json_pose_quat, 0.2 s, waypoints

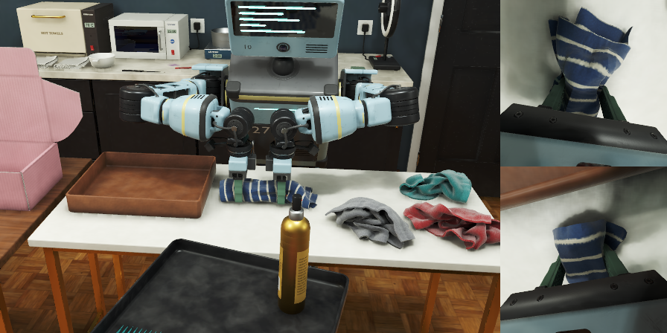R 460 -102 820, -1 1 -100, -100 -2 1, 59. L 460 15 820, -2 0 -100, 100 2 -2, 55. Base. Camera 1674 38 1477, -90 -8 -43, -9 100 1
{"right": {"position": [0.460, -0.102, 0.820], "rotation": [0.003, 0.714, -0.700, -0.007], "gripper": 0.059}, "left": {"position": [0.460, 0.015, 0.820], "rotation": [0.008, -0.698, -0.716, 0.004], "gripper": 0.055}, "base": [0.000, 0.000, 0.000]}

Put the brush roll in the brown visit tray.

{"right": {"position": [0.460, -0.102, 0.822], "rotation": [0.002, 0.714, -0.700, -0.006], "gripper": 0.057}, "left": {"position": [0.460, 0.015, 0.822], "rotation": [0.009, -0.697, -0.717, 0.004], "gripper": 0.053}}
